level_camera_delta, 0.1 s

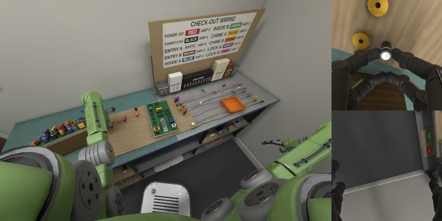R 565 584 162, 0 100 0, -12 0 99, 126, tips 18 -74 147, 18 74 147, -18 74 147, -18 -74 147. L -399 665 383, -6 100 -6, 65 0 -76, 11, tips 19 12 146, 18 -15 147, -18 -5 143, -18 5 143. Base. Camera 711, 0 79 62, 100 0 0

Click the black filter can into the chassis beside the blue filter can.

R500500500500500500500m500500500 L501498501500500500489t500481490i500529485m500518490r500482490 B500500500
